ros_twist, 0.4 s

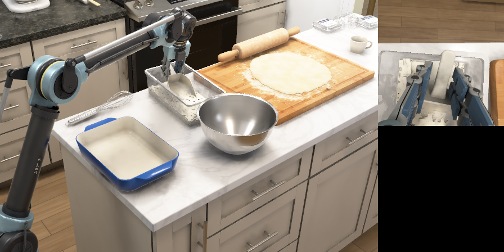R 1007 -358 87, 29 19 -94, 55 -84 0, 37. Camera -743 -671 1005, 83 12 -55, 14 -99 1

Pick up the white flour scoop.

twist: {linear: {x: 0.000, y: 0.000, z: -0.003}, angular: {x: 0.00, y: 0.00, z: 0.00}}
gripper: {position: 0.000}
